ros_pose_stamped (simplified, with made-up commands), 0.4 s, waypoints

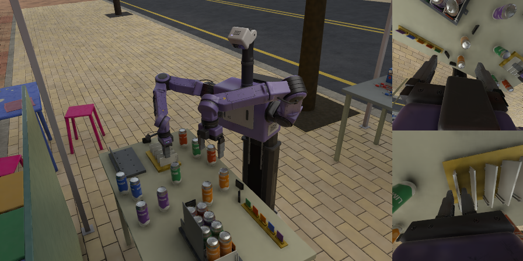R 409 -282 86, 0 0 -100, -35 -94 0, 20. L 503 140 331, 0 0 -100, 0 -100 0, 94. Base. Camera 1323 878 1057, -62 -62 -49, -68 73 -6
right_pose: {position: {x: 0.4087, y: -0.2819, z: 0.0856}, orientation: {x: -0.984, y: 0.176, z: 0.001, w: 0.000}}
right_gripper: {position: 0.0204}
left_pose: {position: {x: 0.5026, y: 0.1396, z: 0.3312}, orientation: {x: 1.000, y: 0.000, z: 0.000, w: 0.000}}
left_gripper: {position: 0.0940}
base: {forward: 0.0000, left: 0.0000, turn_left: 0.000}

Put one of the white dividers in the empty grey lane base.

right_pose: {position: {x: 0.4090, y: -0.2816, z: 0.0395}, orientation: {x: -0.984, y: 0.176, z: -0.002, w: 0.002}}
left_pose: {position: {x: 0.5028, y: 0.1394, z: 0.3312}, orientation: {x: 1.000, y: 0.000, z: 0.000, w: 0.000}}
base: {forward: 0.0001, left: 0.0000, turn_left: 0.000}
